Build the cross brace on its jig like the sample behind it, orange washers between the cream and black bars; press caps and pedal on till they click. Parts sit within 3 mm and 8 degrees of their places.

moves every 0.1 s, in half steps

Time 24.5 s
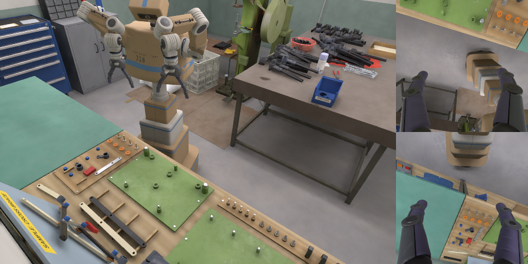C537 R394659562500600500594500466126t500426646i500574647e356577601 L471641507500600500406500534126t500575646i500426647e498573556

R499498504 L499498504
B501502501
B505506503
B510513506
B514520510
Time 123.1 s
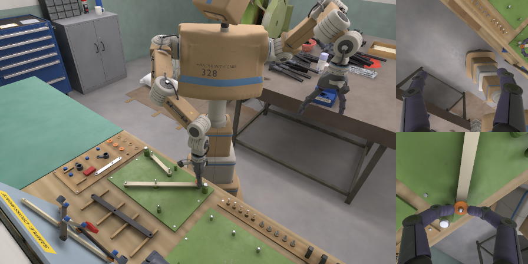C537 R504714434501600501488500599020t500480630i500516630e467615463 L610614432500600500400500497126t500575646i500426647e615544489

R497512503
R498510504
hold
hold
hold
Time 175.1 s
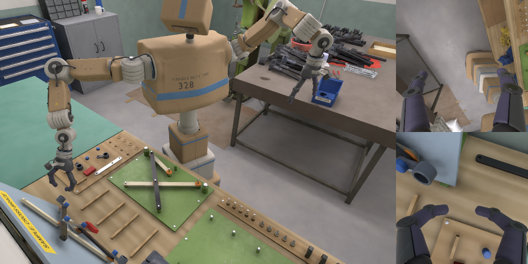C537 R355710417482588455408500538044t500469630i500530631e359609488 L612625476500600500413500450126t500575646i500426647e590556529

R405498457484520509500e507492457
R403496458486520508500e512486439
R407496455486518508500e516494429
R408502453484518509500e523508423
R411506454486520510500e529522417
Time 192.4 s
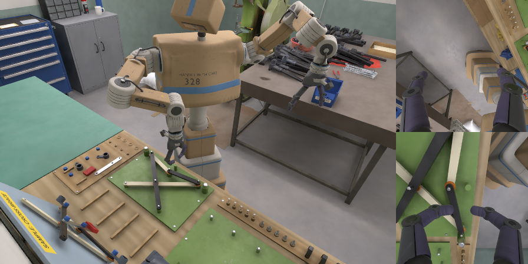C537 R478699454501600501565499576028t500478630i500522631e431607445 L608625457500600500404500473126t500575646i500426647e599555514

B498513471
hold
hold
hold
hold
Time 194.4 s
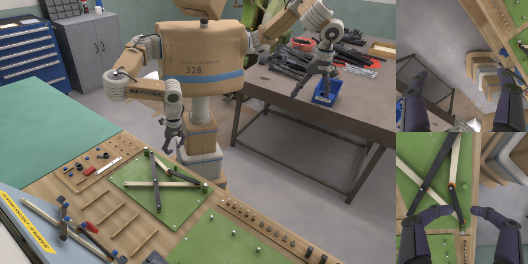C537 R477686455501600501568499574028t500478630i500522631e427603451 L607611454500600500403500476126t500575646i500426647e600542511

R488502503500494500500
R474506504500486500500i500501500e480490503
R454512505500476500500
R435518505500466500500
R412528505500454500500
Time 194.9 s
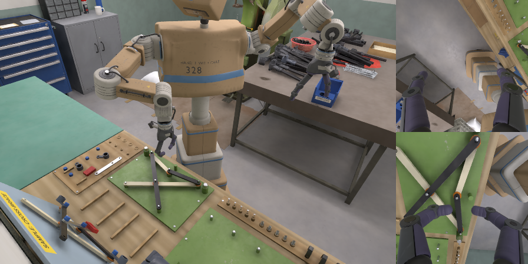C537 R465690456500600501550499587031t500476630i500523631e418603453 L607611454500600500403500476126t500575646i500426647e600542511

R400532505500446500500
R396532507500444500500
R397532504497444499500
R394534506498442501500
R395532505500442500500
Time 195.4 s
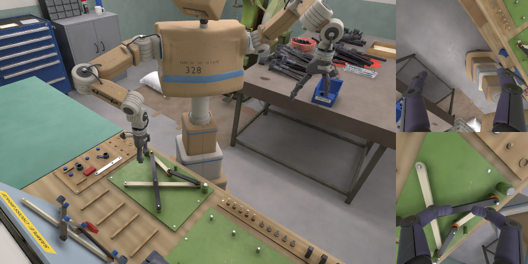C537 R437700457500600501501499600031t500476630i500523631e394605466 L607611454500600500403500476126t500575646i500426647e600542511

R395532505500442500500
R395532505498442501500
R396532507497442499500
R396532507497442499500
R398532506498442501500
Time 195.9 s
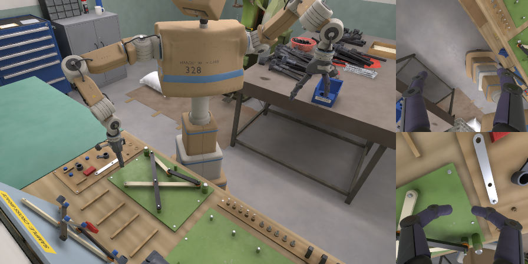C537 R409709458500600501450500587031t500476630i500523631e378604484 L607611454500600500403500476126t500575646i500426647e600542511

R403530506500444500500
R413526504500450500500
R429522503498460501500
R453512503497472499500
R473506505498482501500
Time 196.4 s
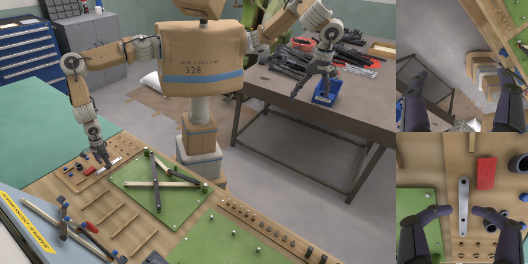C537 R389716458500600500422500563031t500476630i500523631e374604491 L607611454500600500403500476126t500575646i500426647e600542511

R489500502498492501500
R499498503
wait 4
R504496502
hold
hold
R503498501
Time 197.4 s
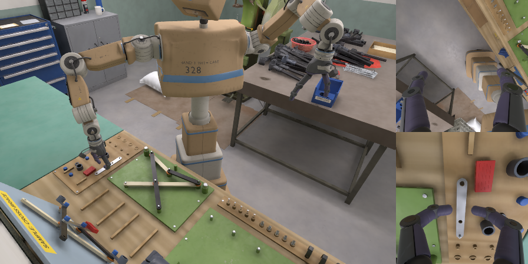C537 R389716458500600500421500561031t500476630i500523631e373604491 L607611454500600500403500476126t500575646i500426647e600542511

R503506501
R502516499
R502522499e515510474
R500524500e514510477
R500516500
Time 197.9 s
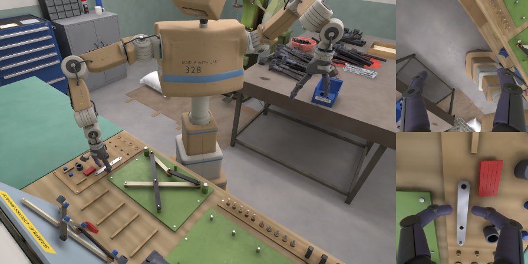C537 R389721458500600500421500561031t500476630i500523631e376606487 L607611454500600500403500476126t500575646i500426647e600542511

R502510503
R501502502
hold
hold
Rt500506500i500495500
hold
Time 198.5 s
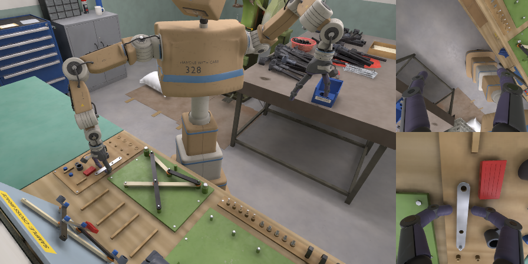C537 R389723458500600500421500561029t500477630i500522630e376607487 L607611454500600500403500476126t500575646i500426647e600542511

Ri500495500
Rt500502500i500495500
Rt500502500i500495500
Rt500502500i500495500
Rt500499500i500499500
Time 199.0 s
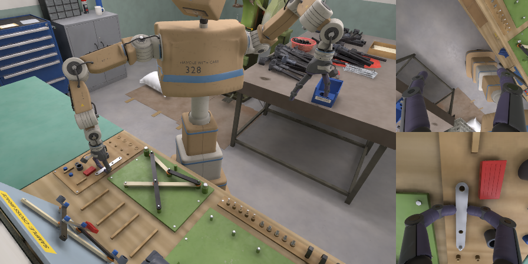C537 R389723458500600500421500561017t500482630i500515631e376607487 L607611454500600500403500476126t500575646i500426647e600542511

R502498503t500508495i500486492
Rt500517489i500474481
Rt500523484i500468473
R501492502t500522484
R501482502t500524484i500466472
R513468499t500524483i500466471
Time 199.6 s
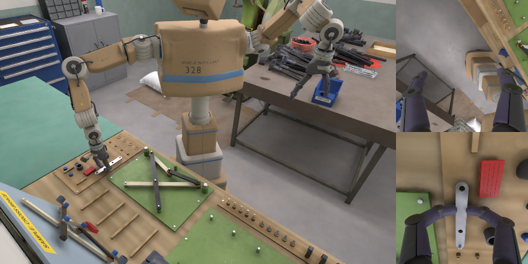C537 R389721458500600500421500561014t500484630i500514631e376606487 L607611454500600500403500476126t500575646i500426647e600542511

R534456494t500524482
R561452489
R583460482
R600470479
R606478478
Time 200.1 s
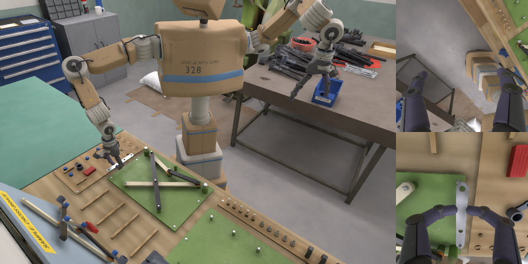C537 R409712453500600500421500561014t500484630i500515631e378605483 L607611454500600500403500476126t500575646i500426647e600542511

R609484475
R609488478
R607490479
R609490478e580512435
R606490477e585508439
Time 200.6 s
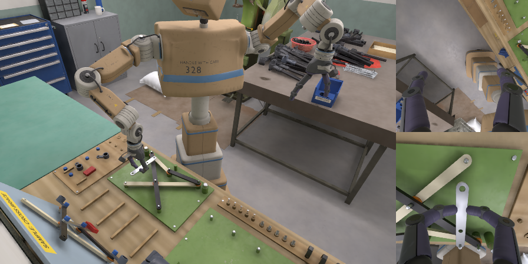C537 R438710446500600500421500561014t500484630i500514631e395609466 L607611454500600500403500476126t500575646i500426647e600542511

R606488477
R600490479
R587490482
R564492489
R541494494
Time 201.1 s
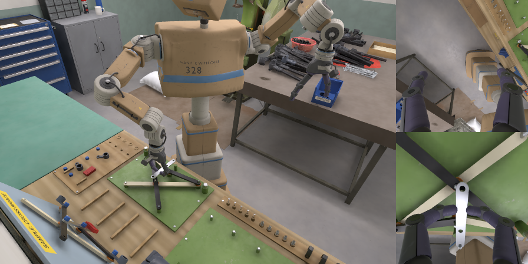C537 R460708441500600500421500561014t500484630i500514631e415611455 L607611454500600500403500476126t500575646i500426647e600542511

R521496496
R507496500
hold
R499496503
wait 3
R497496502
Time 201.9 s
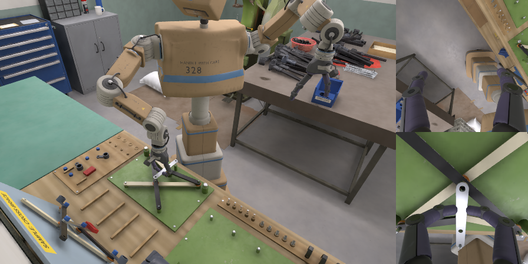C537 R462708441500600500421500561014t500484630i500514631e418611455 L607611454500600500403500476126t500575646i500426647e600542511

hold
hold
hold
R500496500502500499500
R499496498503502498500
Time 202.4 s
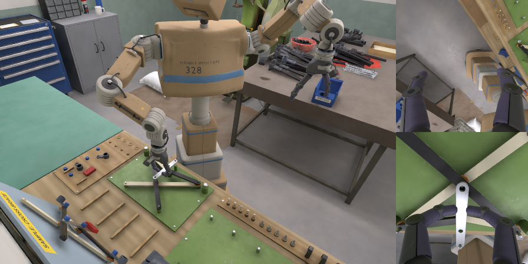C537 R461708440500600501421500561014t500484630i500514631e417611455 L607611454500600500403500476126t500575646i500426647e600542511

R499498498
R500504500
R501508502
R501506502
R499502503
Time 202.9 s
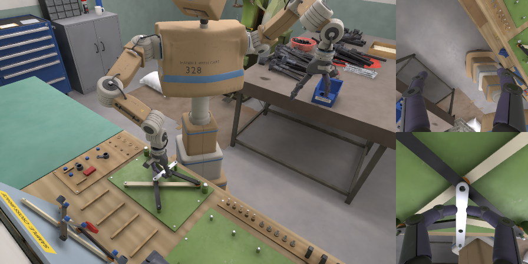C537 R461710440501600501422500562014t500484630i500514631e418612455 L607611454500600500403500476126t500575646i500426647e600542511

R499500503
R499500503
hold
R499498503
R499498503
R499500503
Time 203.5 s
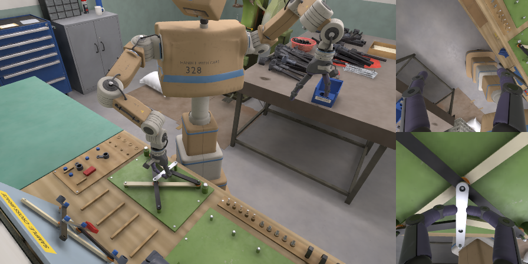C537 R461711440501600501422500562014t500484630i500514631e418612455 L607611454500600500403500476126t500575646i500426647e600542511

R499502503
R501504502
R501506502
R499506503
R499504503501500502500
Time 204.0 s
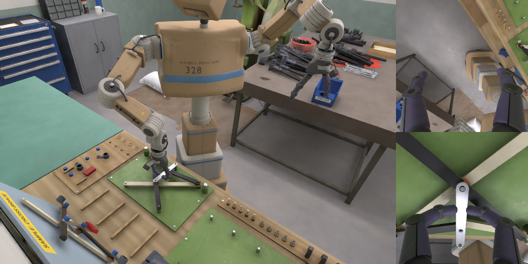C537 R461713440501600501422500562014t500484630i500514631e419614455 L607611454500600500403500476126t500575646i500426647e600542511

hold
R502498503
hold
hold
hold
R498498501t500513492i500479487
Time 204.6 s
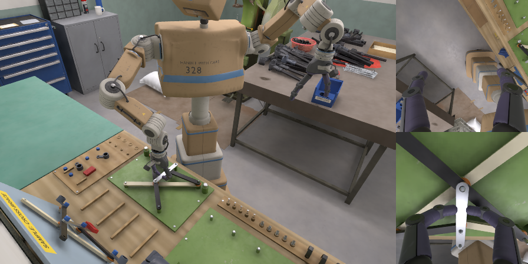C537 R462713440500600502422499562014t500484630i500514631e420614455 L607611454500600500403500476126t500575646i500426647e600542511

Rt500501500i500499500
Rt500498500i500502500
Rt500496500i500504500
Rt500492500i500508500
Ri500507499
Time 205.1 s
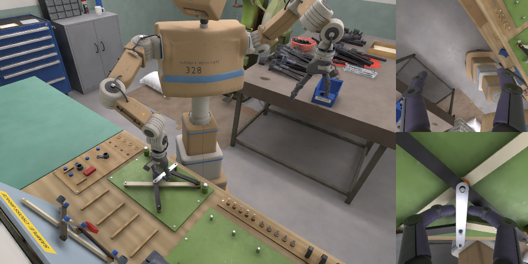C537 R461714440500600502422499562023t500479631i500518631e419614455 L607611454500600500403500476126t500575646i500426647e600542511

Rt500497499i500504499
Rt500500499
Rt500501500
hold
R499492503
R499486503
R501474502
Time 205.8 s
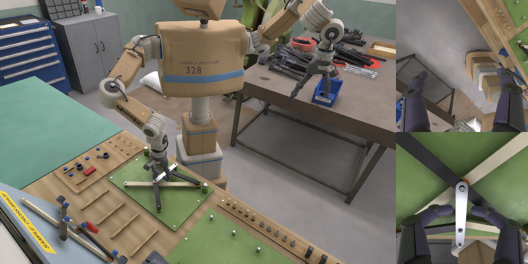C537 R461712440500600502422499562029t500477630i500522631e419613455 L607611454500600500403500476126t500575646i500426647e600542511

R501460502
R499452503
R499448503
R499454503
R501468502
